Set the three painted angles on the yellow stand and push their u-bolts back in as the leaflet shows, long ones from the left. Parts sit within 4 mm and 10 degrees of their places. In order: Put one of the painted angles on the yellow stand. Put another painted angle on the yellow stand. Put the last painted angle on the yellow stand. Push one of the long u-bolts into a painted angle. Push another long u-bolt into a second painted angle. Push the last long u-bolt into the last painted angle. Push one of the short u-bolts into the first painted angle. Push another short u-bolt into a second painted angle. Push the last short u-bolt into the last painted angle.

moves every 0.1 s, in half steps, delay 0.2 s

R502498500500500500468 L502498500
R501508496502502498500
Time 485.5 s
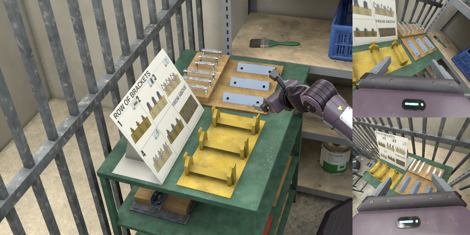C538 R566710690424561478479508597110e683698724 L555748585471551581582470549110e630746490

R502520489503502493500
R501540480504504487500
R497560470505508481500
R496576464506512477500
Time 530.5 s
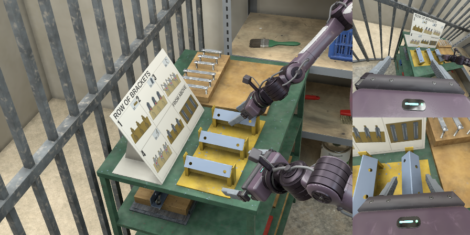C538 R530795619437572529541500591078e632716649 L520726478447551568563470572110e620724411

R501432502
R497416505498500501460
R482426528501498504460
R465452554502498506460
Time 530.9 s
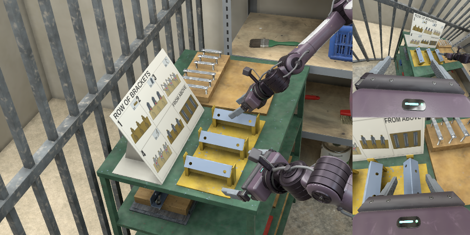C538 R530784619436572529541500591078e633712651 L520726478447551568563470572110e620724411

R449480573502496506500
R443498584504496507460
R442504586503496510473
R442504586503496510500
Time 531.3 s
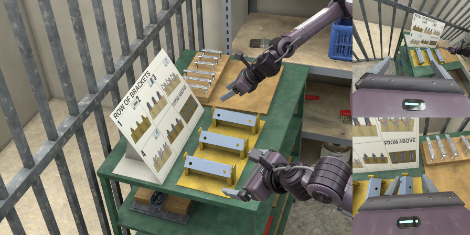C538 R521776632433568528539500592054e634706653 L520726478447551568563470572110e619724411

R442506586503496510500
R443510584504496507500
R444514582502498506500
R449514575
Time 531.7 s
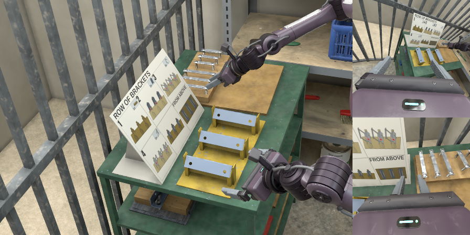C538 R508778651428563528536500593034e630708652 L520726478447551568563470572110e620724411

R462512557
R476508536501498502500
R490502516
R500498503
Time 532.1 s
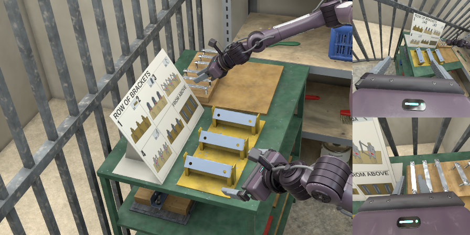C538 R497781666426562528536500593034e623714650 L519726478447551568562470572110e620724412

hold
hold
R496508501
R488516505
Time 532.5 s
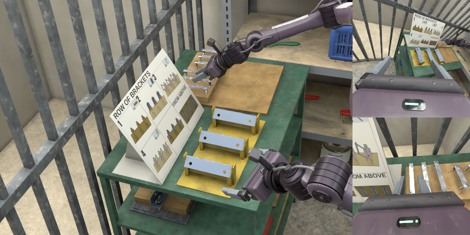C538 R497781667426561528535500594034e621714649 L520726478447551568563470572110e620724412

R481526506500502500500
R477532507
R483530504
R493520504
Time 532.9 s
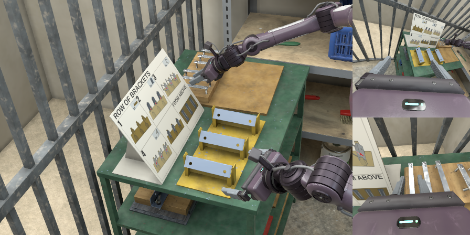C538 R493786668426561528536500593034e618717647 L520726478447551568562470572110e620724411

R500508500
hold
hold
R503498500500500500466
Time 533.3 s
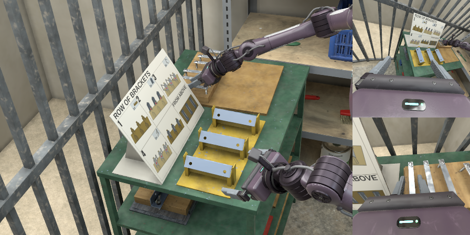C538 R491790669426561528536500593034e614720645 L520726478447551568563470572110e620724412

hold
hold
hold
hold
hold
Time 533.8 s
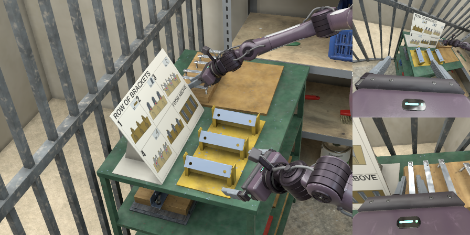C538 R491790669426561528536500593020e614720645 L520726478447551568563470572110e620724412

hold
hold
R502480499
R502460499
R503440500
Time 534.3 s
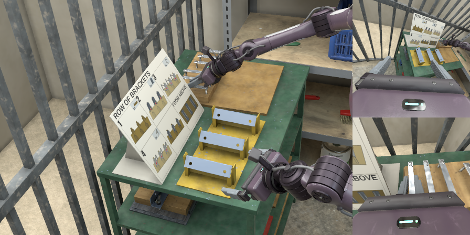C538 R491790669426562528536500593015e614720645 L520726478447551568563470572110e620724412

R506428498
R519422492502500499500
R538428483506500498500
R563450472510500497500
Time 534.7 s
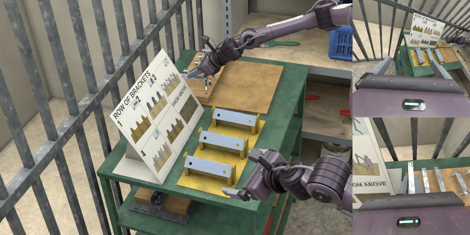C538 R492777669426561528536500593015e617715648 L520726478447551568563470572110e620724412

R581472462512502495500
R586488450513502494500
R580498437518500493500
R556502421518500493500
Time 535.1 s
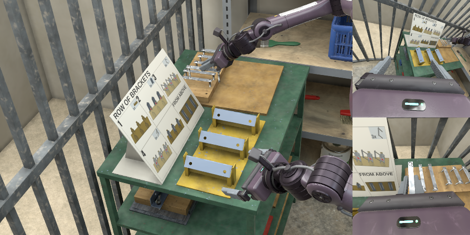C538 R506767662429561534536491593015e628705654 L520726478447551568563470572110e620724412

R528502407518502493500
R503502400516502494500
R488502397515502493500
R481500398513502494500
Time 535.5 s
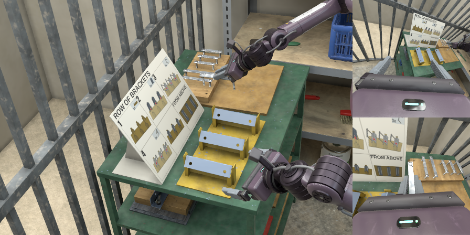C538 R516767644432560542536477590015e633703654 L520726478447551568563470572110e620724411

R481498398515500495500
R481498398515500495500
R482498399515502495500
R481500401515502495500
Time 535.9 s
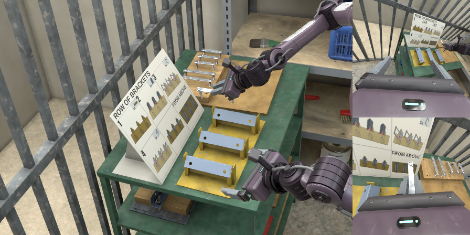C538 R512768622435558549535466587015e620715649 L520726478447551568562470572110e619724411

R481500401513500494500
R482500399513500494500
R484500398513500494500
R482498399513502494500
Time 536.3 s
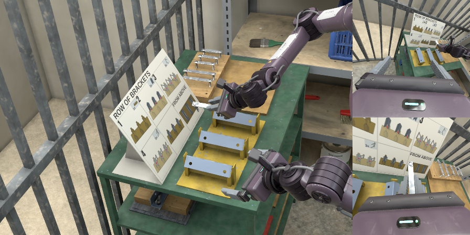C538 R507768603438556555535456583015e599718640 L519726478447551568562470572110e620724412

R482498399513502494500
R482498402513500494500
R482498402515500495500
R482498402515500495500
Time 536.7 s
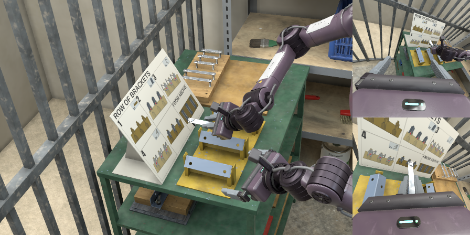C538 R502768577442552563533445577015e582723622 L520726478447551568562469572110e620724412

R484500401513500494500
R485502402513500494500
R484508408513500494500
R490530430510500497500
